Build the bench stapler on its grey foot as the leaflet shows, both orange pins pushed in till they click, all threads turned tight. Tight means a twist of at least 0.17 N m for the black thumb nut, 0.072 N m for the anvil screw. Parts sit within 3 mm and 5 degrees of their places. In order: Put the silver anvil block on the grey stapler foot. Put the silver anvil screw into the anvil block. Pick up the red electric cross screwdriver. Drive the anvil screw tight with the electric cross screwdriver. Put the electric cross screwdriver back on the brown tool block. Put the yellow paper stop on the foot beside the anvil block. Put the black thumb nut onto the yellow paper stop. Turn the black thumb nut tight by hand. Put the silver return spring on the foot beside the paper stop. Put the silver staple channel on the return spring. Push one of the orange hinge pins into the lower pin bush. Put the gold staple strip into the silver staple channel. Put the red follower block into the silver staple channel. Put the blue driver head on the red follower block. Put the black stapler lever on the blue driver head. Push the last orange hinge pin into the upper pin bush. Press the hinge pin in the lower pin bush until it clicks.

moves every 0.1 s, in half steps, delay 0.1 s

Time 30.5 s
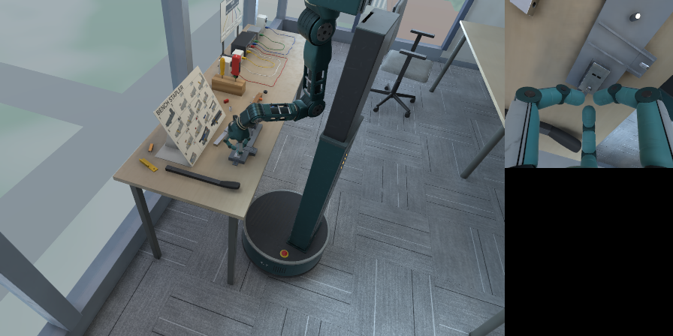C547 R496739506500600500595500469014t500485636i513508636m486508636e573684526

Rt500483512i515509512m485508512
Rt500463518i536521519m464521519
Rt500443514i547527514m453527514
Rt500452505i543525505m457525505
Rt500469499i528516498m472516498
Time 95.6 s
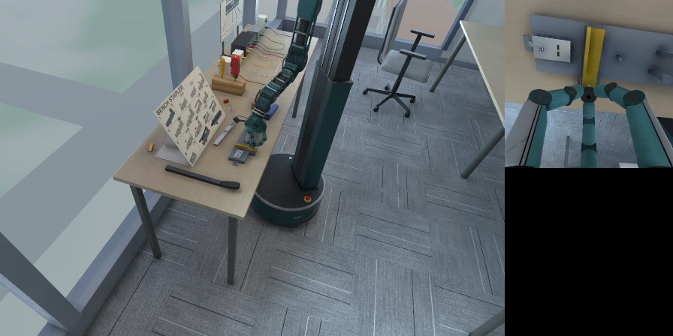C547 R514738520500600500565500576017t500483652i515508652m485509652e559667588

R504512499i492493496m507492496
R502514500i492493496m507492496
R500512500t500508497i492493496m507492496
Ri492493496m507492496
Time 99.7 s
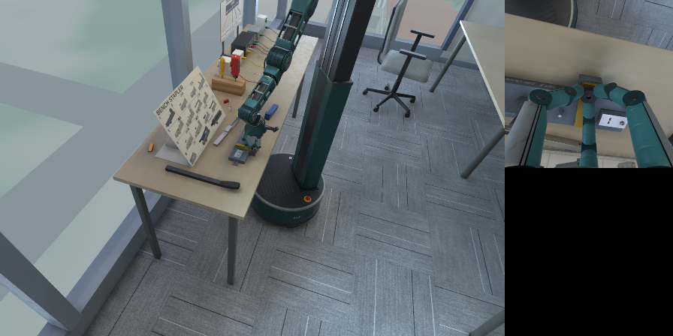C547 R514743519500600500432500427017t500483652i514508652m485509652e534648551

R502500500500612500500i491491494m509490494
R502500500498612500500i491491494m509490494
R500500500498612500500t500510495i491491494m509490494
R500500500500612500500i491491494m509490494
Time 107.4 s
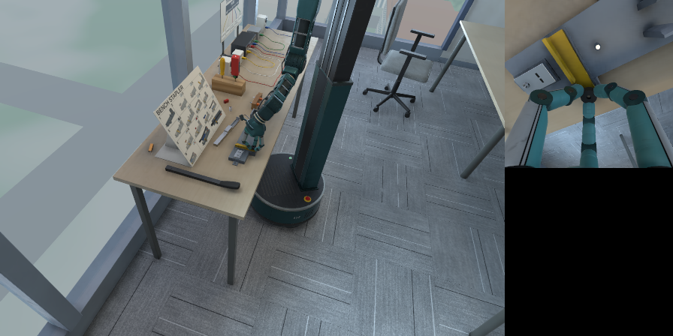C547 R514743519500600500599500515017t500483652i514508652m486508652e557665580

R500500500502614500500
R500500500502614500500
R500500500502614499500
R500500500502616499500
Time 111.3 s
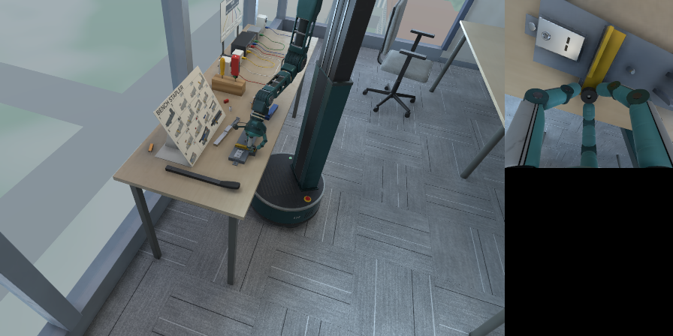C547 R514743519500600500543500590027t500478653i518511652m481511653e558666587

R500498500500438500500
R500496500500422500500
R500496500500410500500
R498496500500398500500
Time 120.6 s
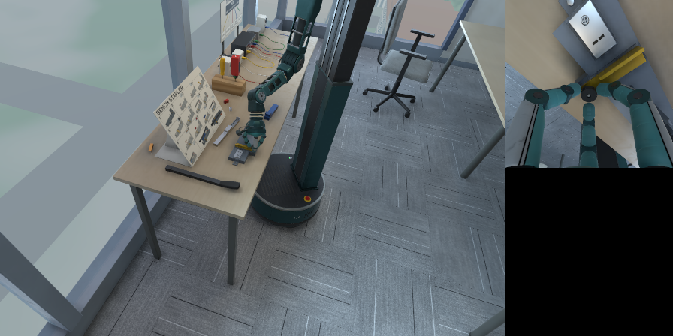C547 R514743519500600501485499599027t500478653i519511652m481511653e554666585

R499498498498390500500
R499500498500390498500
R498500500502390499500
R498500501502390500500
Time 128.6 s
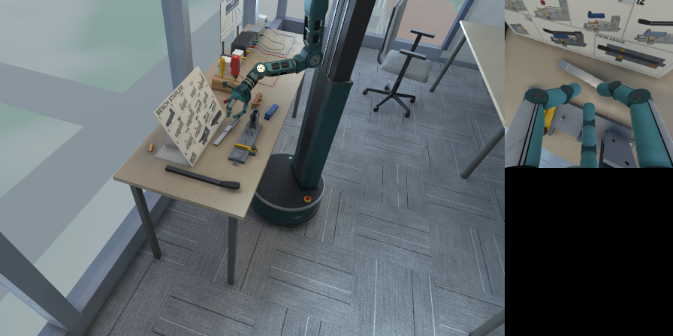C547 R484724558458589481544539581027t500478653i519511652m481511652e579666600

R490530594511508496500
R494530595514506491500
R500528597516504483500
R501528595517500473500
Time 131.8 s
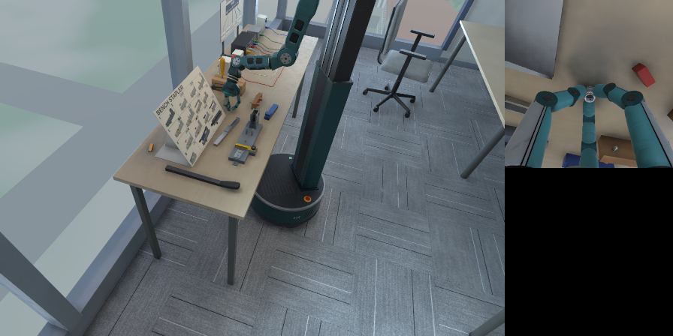C547 R483748603500600500552500586013t500487654i514508653m487508653e550666600

Ri493496496m507496496
R500494500
R500488500t500505498
R500486500
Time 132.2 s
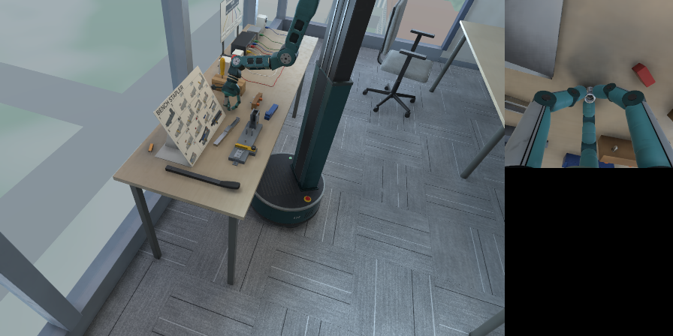C547 R483748603500600500552500586012t500487652i513508652m488507652e550666600

R500488500
R500492500
hold
hold
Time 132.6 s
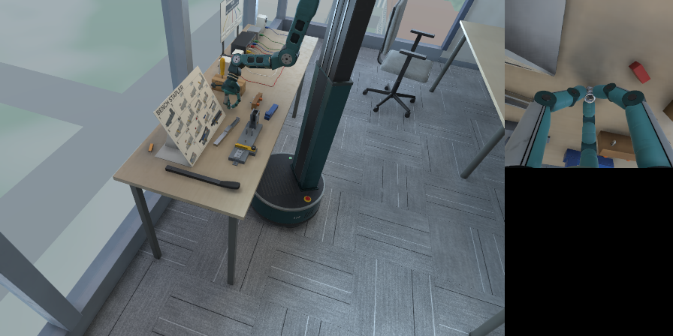C547 R483745603500600500552500586012t500487652i513508652m488507652e551666600

R511484496501492513500
R523468491500484527500
R533466481501474539500
R533470473503466548500
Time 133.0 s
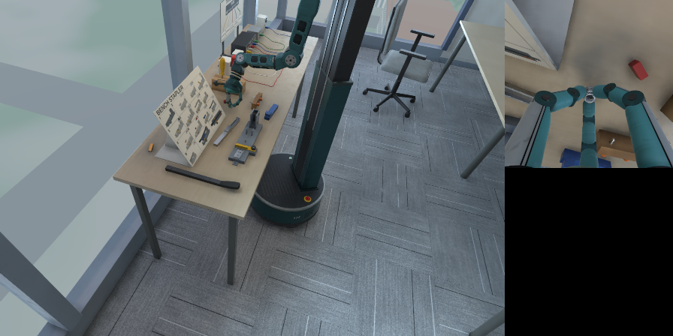C547 R485742603491600500546505589012t500487652i513508652m488507652e559667598

R528474459506458546500
R517476446509454541500
R504478431512450536500
R494478419515444526500
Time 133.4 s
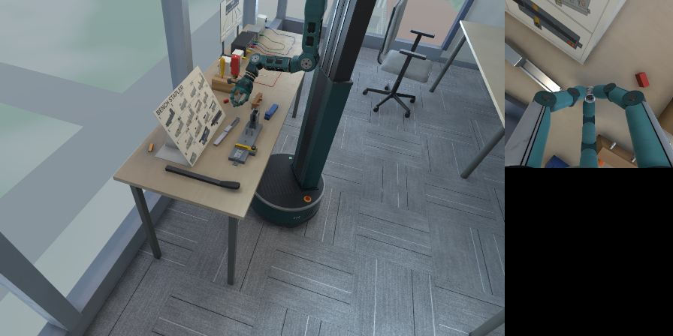C547 R490736594459591496515511598012t500487652i513508652m488507652e575666591

R490478409515440516500
R488480403516440510500
R492482402518440504500
R502486404519440496500
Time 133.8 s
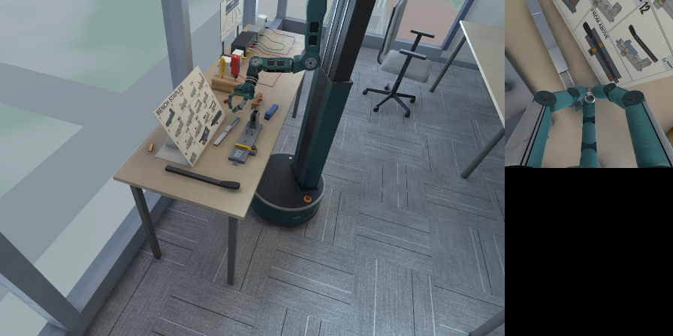C547 R488731574449585486471498596012t500487652i513508652m488507652e576666595

R511490406523442489500
R521496410524444483500
R532502417526448477500
R538508423529450472500
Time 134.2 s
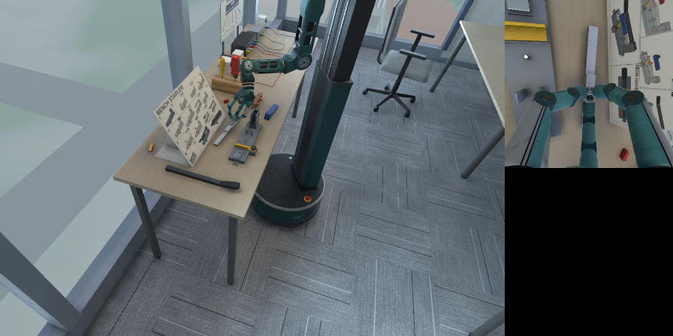C547 R491729553462591481432487572012t500487652i513508652m488507652e563667596

R543516428530452466500
R544524434529458464500
R537534447523468470500
R527538465516478477500
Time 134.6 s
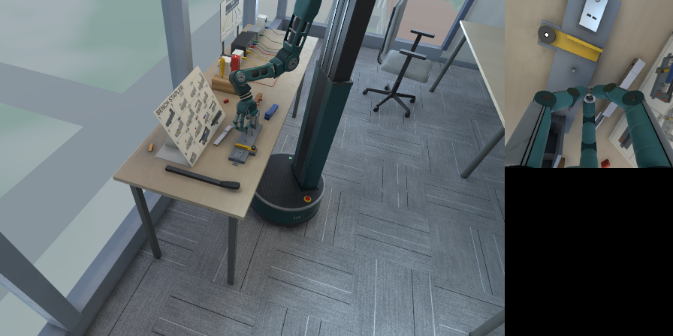C547 R501733537489599493409493541012t500487652i513508652m488507652e546664584

R516524483507488487500
R505506497501496496500
hold
hold
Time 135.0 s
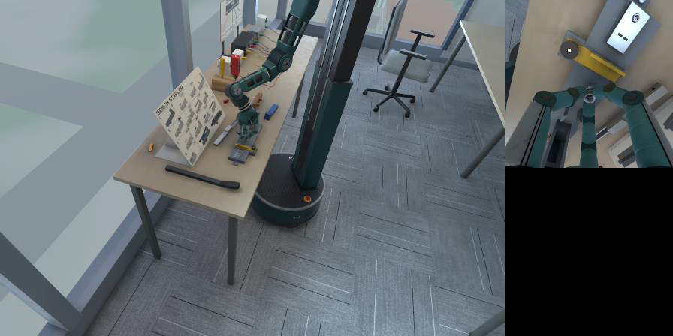C547 R505738533500600500405499531012t500487652i513508652m488507652e539661576

R500506500
R500512500
R500516500
R500518502
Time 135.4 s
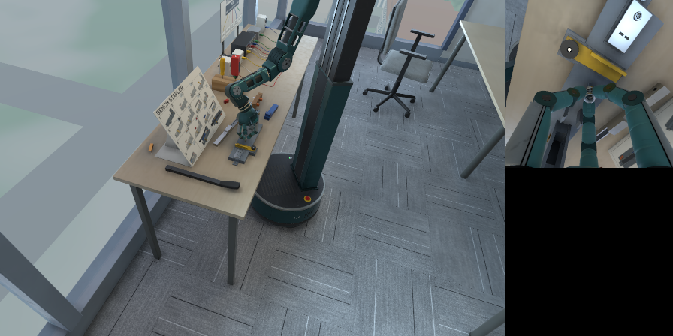C547 R505739533500600500405500531012t500487652i513508652m488507652e538661576

R500518502t500506497i494496497m506497497
R500514500
R500508500
hold
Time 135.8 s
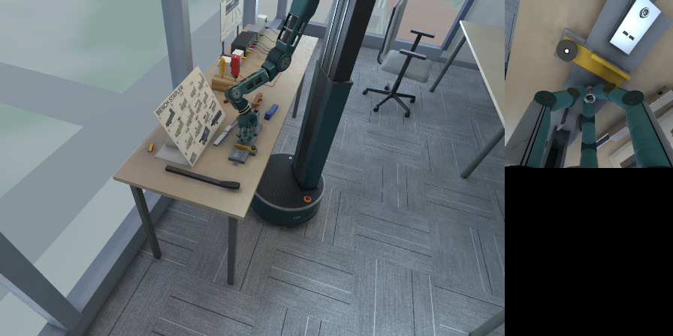C547 R505743533500600500405500531012t500487652i513508652m488507652e537660575

hold
hold
R500500500t500503499i497498499m503498499
Rt500500499i499500500m501500500
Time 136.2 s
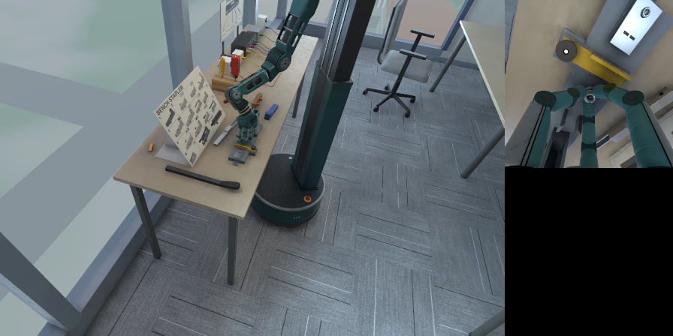C547 R505743533500600500405500531012t500487652i513508652m488507652e537660575

Rt500499500i501500500m499500500
Rt500498500i501501500m499501500
Rt500498500i502501500m498501500
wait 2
Rt500498500
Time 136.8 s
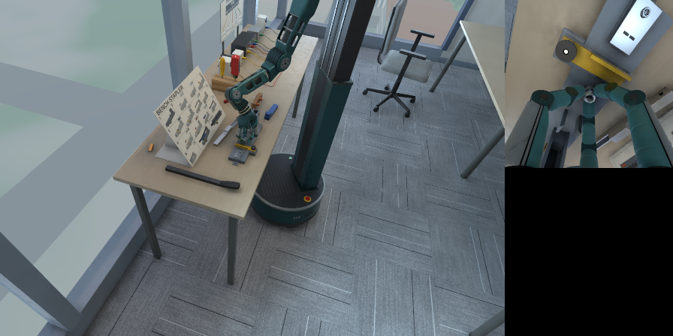C547 R505743533500600500405500531018t500484652i516509652m485509652e537660575

Rt500498500
hold
Rm499500500
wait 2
R500476500t500494500i505503500m495503500
R500454500497494503500t500489500i510506500m490506500
R499452498490478516500t500489500
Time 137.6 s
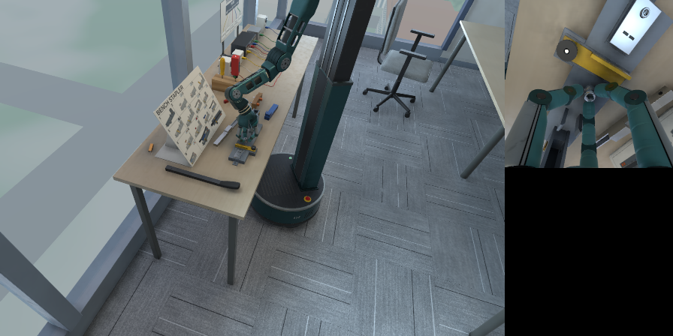C547 R505741533500600500405500531021t500481652i516509652m484509652e538660576

R499458496483462529500
R497468495482454535500
R495478495486452536500
R491484496489450537500
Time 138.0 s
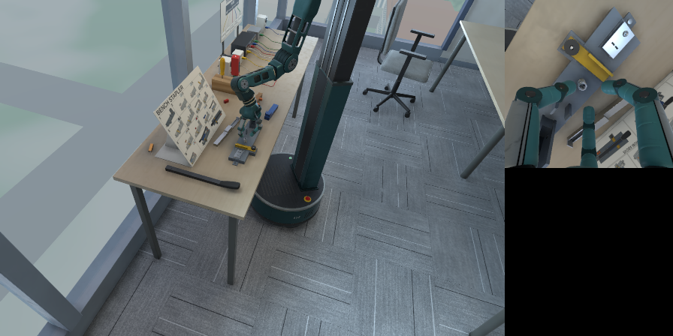C547 R504732532483598487402484507042t500470652i525515652m475515653e547664582

R486488497493450537500
R486490499498450534500
R484490500504448534500
R481492502509448533500
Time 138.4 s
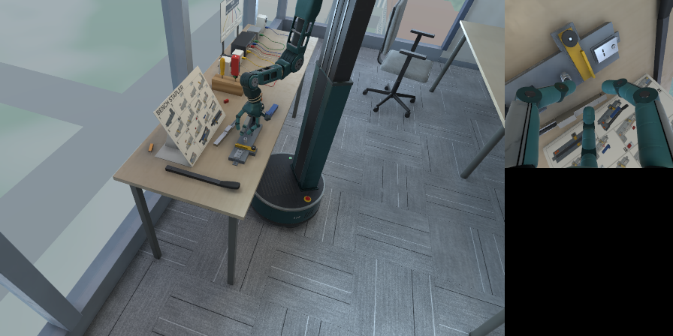C547 R501729531465589471414458473043t500470652i526515652m474515653e554666587

R479492501514446530500
R478496505518446527500
R478496507521448525500
R479498512526448522500
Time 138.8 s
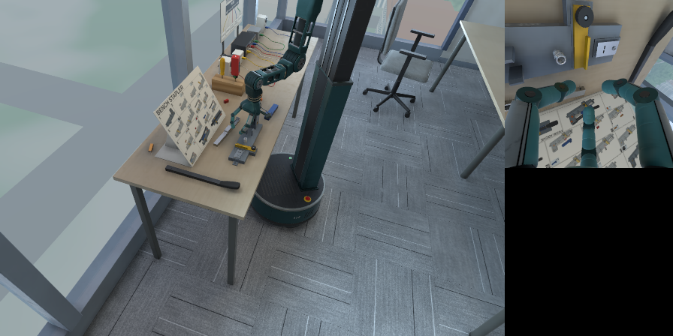C547 R496727531459584463444445438043t500470652i526515652m474515653e556666588

R480500514528448521500
R482502514529448517500
R483504519532448514500
R481506520532448512500
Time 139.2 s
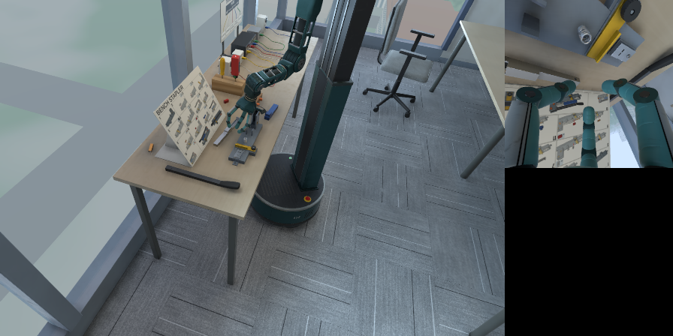C547 R492727534461585464483455412043t500470652i526515652m474515653e556666587

R483508521533448508500
R484512523534448504500
R484512523533448501500
R484514525531446499500
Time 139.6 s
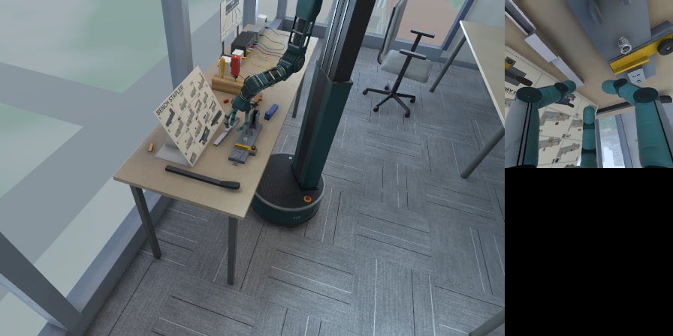C547 R488729539469591472523478405043t500470652i526515652m474515653e555666586

R485518527530446495500
R485522527528446492500
R485522527529446490500
R485526527527444488500
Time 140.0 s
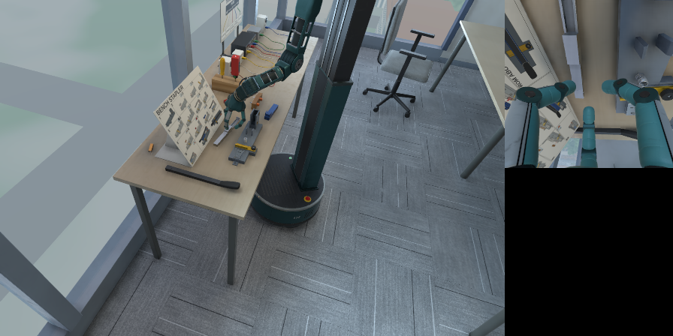C547 R485733545482597483560497420043t500470652i526515652m474515653e553666585

R485528527524446485500
R488532526518456486500
R492532519513466489500
R498520510508482494500
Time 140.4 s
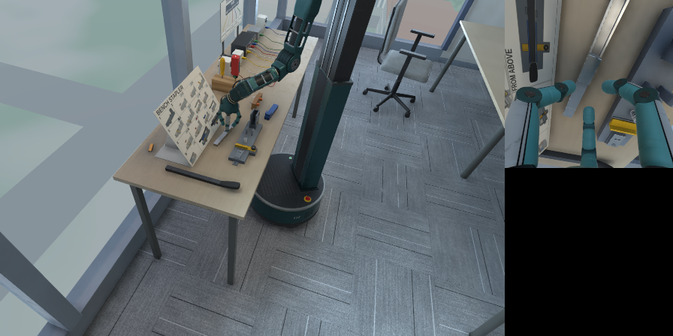C547 R482740551497600497586501449043t500470652i526515652m474515653e549665584

R499506504502494499500
hold
hold
R500516498
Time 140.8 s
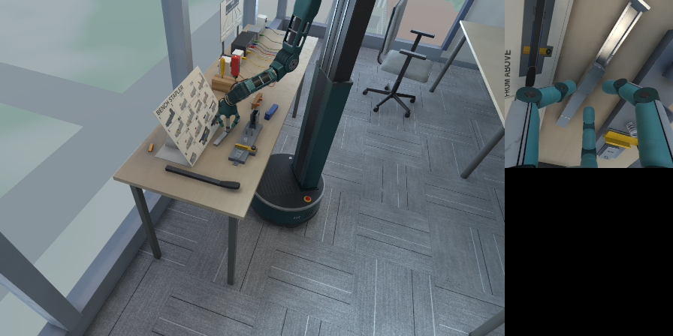C547 R482742553500600500590500457043t500470652i526515652m474515653e547664583

R500530500
R500534500
R500530500
R500518500
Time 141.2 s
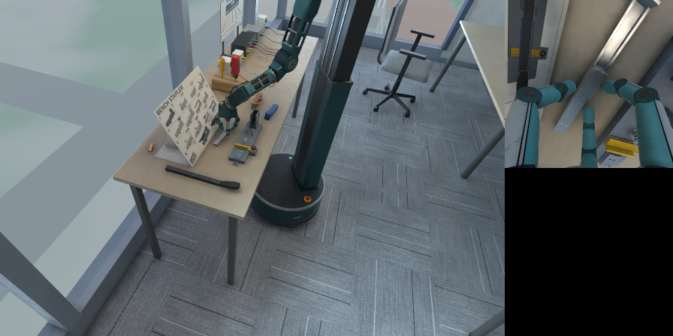C547 R482748553500600500590500456043t500470652i526515652m474515653e546664582

hold
hold
Rt500503500i498499500m503498500
Rt500505500i496497500m505497500
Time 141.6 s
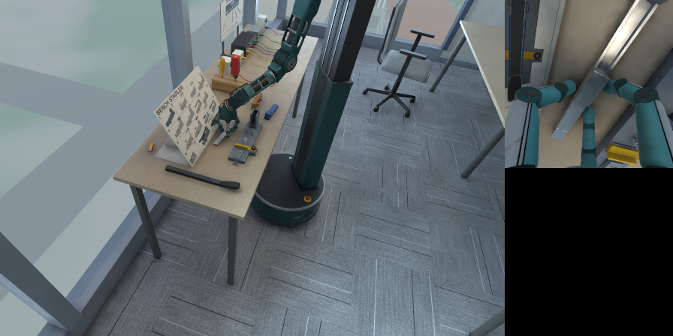C547 R482750553500600500590500456043t500470652i526515652m474515653e545664581

hold
Rt500505500i496497500m505497500
Rt500505500i495497500m501500500
Rt500505500
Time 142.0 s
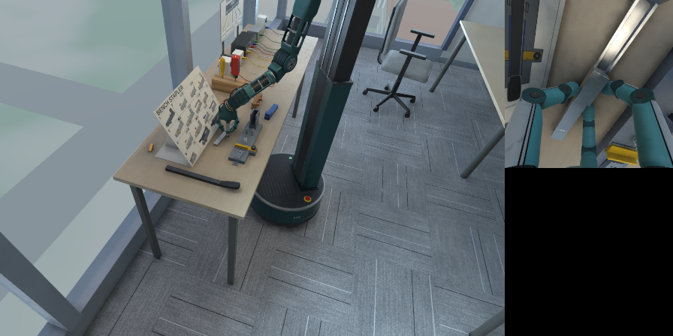C547 R482750553500600500590500456033t500476653i522513653m479512653e545664581

R500500500t500499500i495497500
Ri494497499
Rt500499499i494496499
Rt500503499i497498499m502499499
Rt500513495i488493493m513492494
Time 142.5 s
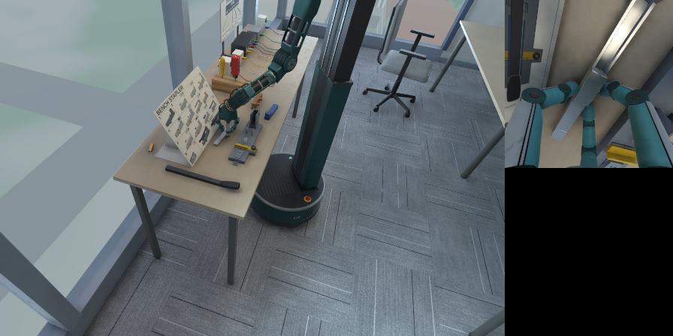C547 R482750553500600500590500456031t500474653i518510653m478512653e545664581

Rt500522490i478487485m524486486
R500498500t500527486i471483479m528484481
R500492500t500528486i475485483m522487486
R500486500t500528486i480487486m517490489
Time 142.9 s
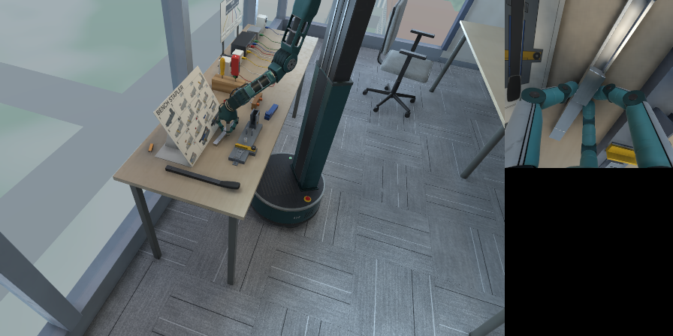C547 R482750553500600500590500456017t500473653i510506649m490506648e545664581

R500482500i484489489m512491492
R500482500t500530485i485488489m512491492
R500488500i486488489m511490492
R500494500i486487489m511489492
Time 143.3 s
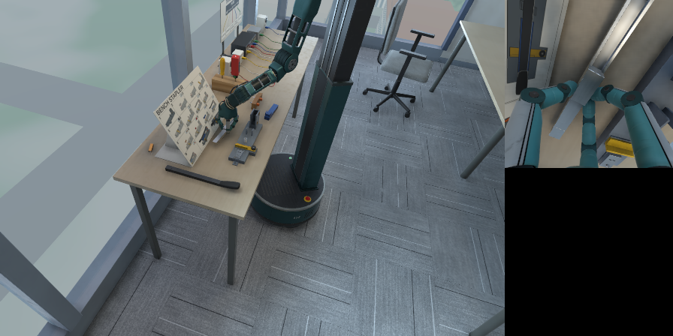C547 R482746553500600500590500456016t500473653i509505649m491505648e546664582

Ri487486489m510489492
Ri488486490m510488492
R500494500498500501500t500531484i488485489m509488491
R497474493492508506500i489485489m509487492
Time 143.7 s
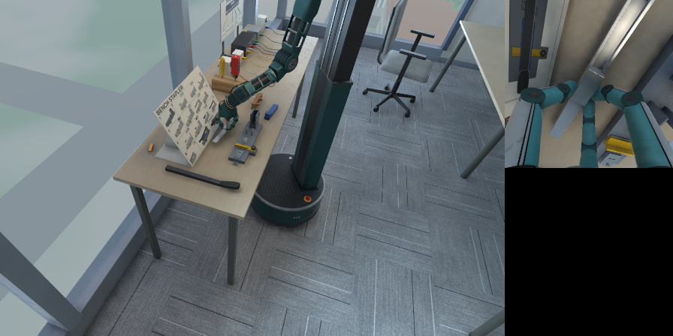C547 R482746553500600500590500456016t500473653i509505649m491505648e546664582

R496450483487516513500i489484490m508487492
R491432469478526524500i490484490m507487492
R490426463471536528500i490484490m507486492
R490424457465540527500i491483491m506486493
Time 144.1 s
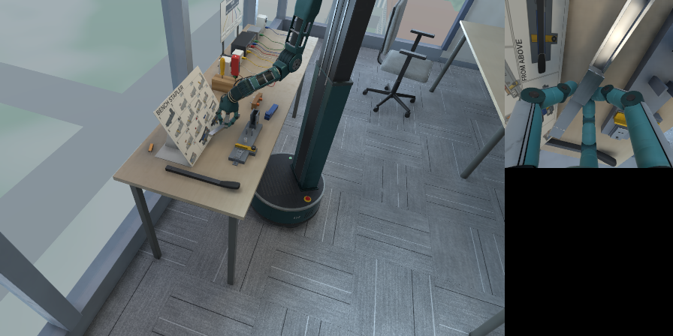C547 R480734548486598488582505443016t500473653i509505649m491505648e551665585

R492426453462540522500t500532483i491483490m506486493
R499428451461542518500i492483491m505486493
R510430447463544510500i493483491m505486494
R528440449463546500500i493483492m504486494
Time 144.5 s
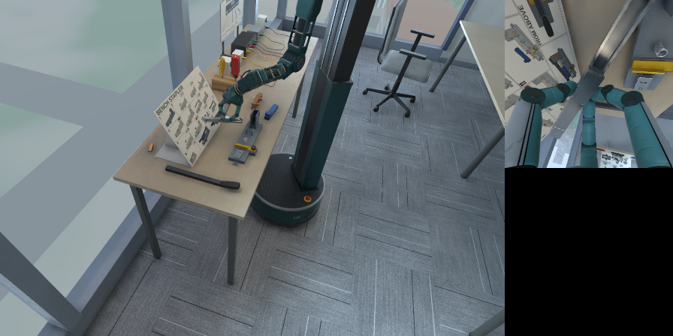C547 R478718537464588469559496419016t500473653i509505649m491505648e556666588

R544454451463548489500i494482492m503486494
R562478461468546480500i494482492m503485495
R575496470469544474500i494482492m502485494
R582514472468542470500t500532482i495483492m502484494
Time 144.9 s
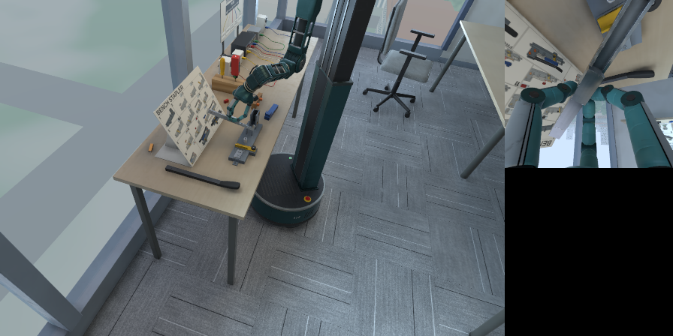C547 R490710527459582461525470408016t500473653i509505649m491505648e556666586

R581524471470538468500i495483492m502484494
R569526477476532472500i495483492m501484495
R554524482481524477500i495483493m501484495
R531516489489514485500i495483493m501485495
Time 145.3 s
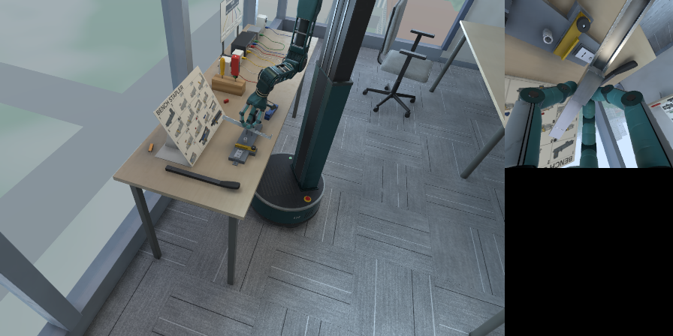C547 R506715521464582455492449414016t500473653i509505649m491505648e559666588

Rt500533482i495483493m501485495
Ri495483493m501485495
Ri495483493m501485495
Ri495483493m501485496 B500500499
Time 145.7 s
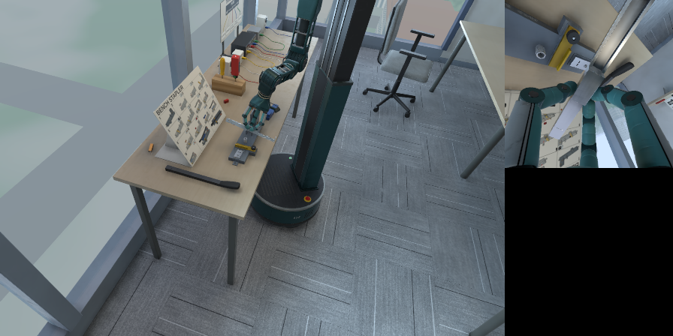C547 R508716520466582454486447416016t500473653i509505649m491505648e559667588

Ri495483493m501485496 B499500492
Ri495483493m501485496 B496500478
Ri495483493m501485496 B494500462
R502498502i495483493m501485495 B492500448
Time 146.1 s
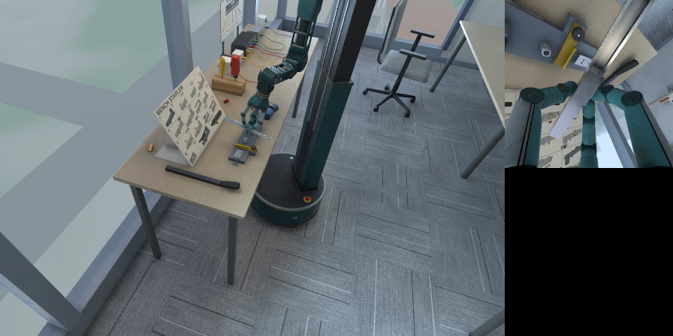C547 R506716523464582456483447417016t500473653i509505649m491505648e560667589

R499498504i495483493m501485495 B491501438
Ri495483493m501485495 B489501432
Ri495483493m501485496 B489501431
Ri495483493m501485496 B489501434
